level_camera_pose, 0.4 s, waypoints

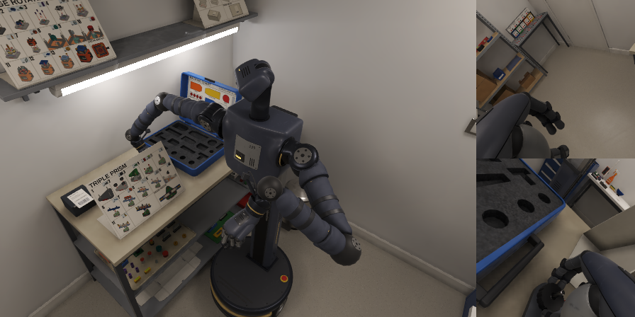R -460 1161 1317, 0 100 0, 89 0 -46, 33, tips 14 22 124, 24 69 125, 6 69 125, -10 40 59, -21 40 54. L 8 807 565, 0 100 0, 86 0 51, 21, tips 15 -29 125, 24 -65 125, 7 -65 125, -10 -41 66, -21 -39 60. Base. Camera 1192, 1 64 77, 100 -2 0
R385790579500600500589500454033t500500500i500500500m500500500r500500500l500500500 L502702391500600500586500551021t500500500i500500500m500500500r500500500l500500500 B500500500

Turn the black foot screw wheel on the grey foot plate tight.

R385790579500600499526499403017t504521495i498489497m500491497r499502497l500502498 L502702391500600500586500551022l499500499
